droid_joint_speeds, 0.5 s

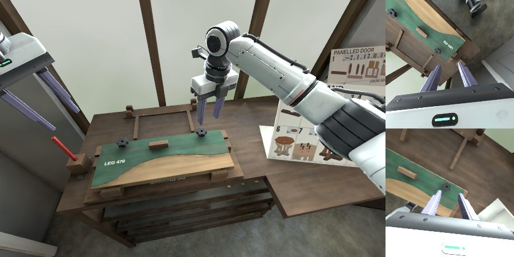R joints 80 4 -65 63 67 -100 -162, 571 -10 174, 10 6 -99, 57 -82 1, 55. L joints -14 122 23 113 -63 76 -84, 415 358 287, 16 0 -99, -89 43 -15, 55. Torso joints 376. Base. Head 5 46. Camera 150 7 547, 69 6 -72, 9 -100 0

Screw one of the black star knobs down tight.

[0.01, -0.13, -0.04, -0.24, 0.00, 0.02, -0.11, 0.57, -0.01, 0.02, -0.02, 0.00, 0.00, -0.03, 0.10, 0.57, 0.000, 0.000, 0.000, 0.000, 0.00, 0.00]
